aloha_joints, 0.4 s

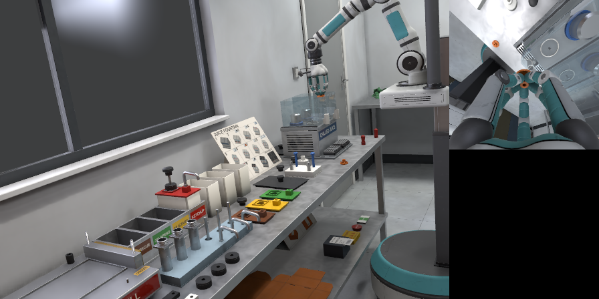R joints -4 11 113 -1 59 99, 510 30 361, -6 -1 -100, -9 -100 2, 10, tips 0 -13 146, 13 -5 146, 8 11 146, -8 10 146, -12 -4 146. Torso joints 762. Base. Camera -328 2183 616, 56 -80 -21, -83 -54 -14
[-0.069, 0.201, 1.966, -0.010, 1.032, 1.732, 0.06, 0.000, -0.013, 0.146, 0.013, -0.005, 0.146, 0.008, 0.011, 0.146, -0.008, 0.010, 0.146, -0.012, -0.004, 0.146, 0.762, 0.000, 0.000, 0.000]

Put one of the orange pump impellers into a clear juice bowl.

[-0.005, 0.350, 1.736, -0.030, 1.120, 2.002, 0.00, 0.000, -0.002, 0.139, -0.003, 0.002, 0.135, -0.001, -0.002, 0.136, 0.003, -0.002, 0.136, 0.004, -0.002, 0.136, 0.762, 0.000, 0.000, 0.000]
